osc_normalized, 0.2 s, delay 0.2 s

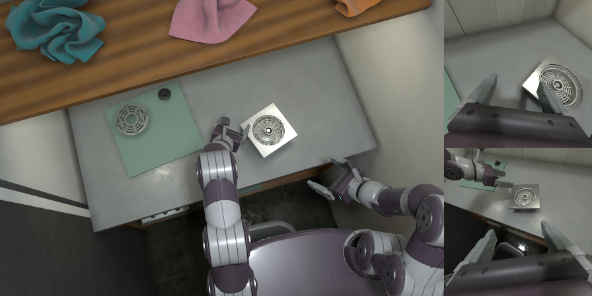R 307 -146 247, 56 40 -73, 58 -82 0, 94. L 553 71 103, 65 -44 -62, -56 -83 0, 84. Base. Camera 162 193 1356, 24 -5 -97, -19 -98 0

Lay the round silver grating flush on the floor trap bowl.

[0.000, 0.000, 0.000, 0.000, 0.000, 0.000, -1.00, 0.074, 0.290, -0.015, 0.006, -0.009, 0.116, -0.79, 0.000, 0.000, 0.000]
